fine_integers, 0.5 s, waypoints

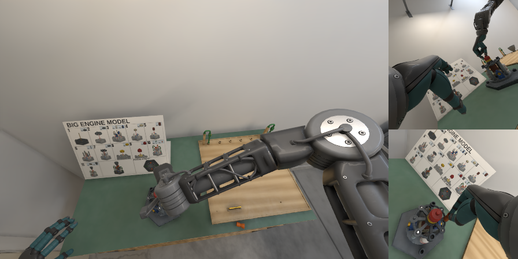R 438 80 156, 2 1 -100, 94 34 2, 0, tips 14 39 123, 16 55 125, 6 44 69, -10 40 61. L 301 376 150, 64 -42 -64, -54 34 -77, 96, tips 15 12 123, 21 -106 124, 4 -106 125, -13 -107 122. Base. Camera 236 -9 722, 62 -8 -78, -12 -99 0
43772,7988,15600,17900,25650,287,0,1445,3911,12311,1635,5456,12452,604,4388,6945,-987,4035,6120,30121,37594,15011,-12186,22266,-10469,9600,1508,1199,12309,2107,-10567,12423,399,-10621,12530,-1252,-10690,12154,0,0,0

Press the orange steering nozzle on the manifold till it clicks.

43503,7922,15502,17900,25660,269,0,1761,6102,11311,2034,3260,11351,607,4396,6458,-986,4135,5723,29876,37563,14995,-12205,22282,-10463,9600,1509,1199,12309,2107,-10565,12424,399,-10619,12530,-1252,-10690,12154,4,-1,0
